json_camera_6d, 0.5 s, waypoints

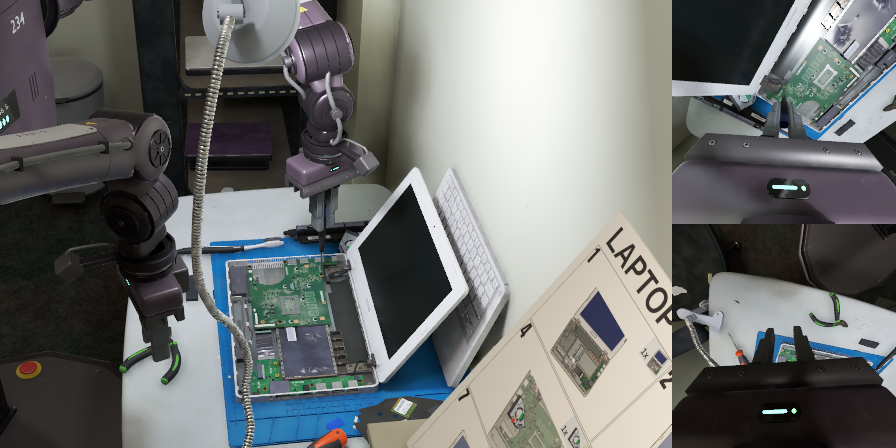R -224 146 1084, -4 81 59, -47 -54 70, 26. L -20 -6 1351, -3 81 59, -79 34 -51, 11. Base. Camera 916, 4 -81 -59
{"right": {"position": [-0.224, 0.146, 1.084], "rotation": [-0.881, 0.251, -0.401, -0.471, -0.536, 0.701], "gripper": 0.026}, "left": {"position": [-0.020, -0.006, 1.351], "rotation": [0.614, 0.482, -0.625, -0.788, 0.344, -0.510], "gripper": 0.011}, "base": [0.000, 0.000, 0.000]}

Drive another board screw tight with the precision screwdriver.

{"right": {"position": [-0.224, 0.146, 1.084], "rotation": [-0.881, 0.251, -0.400, -0.471, -0.536, 0.701], "gripper": 0.026}, "left": {"position": [-0.020, -0.001, 1.355], "rotation": [0.924, 0.250, -0.290, -0.381, 0.534, -0.755], "gripper": 0.000}, "base": [0.000, 0.000, 0.000]}
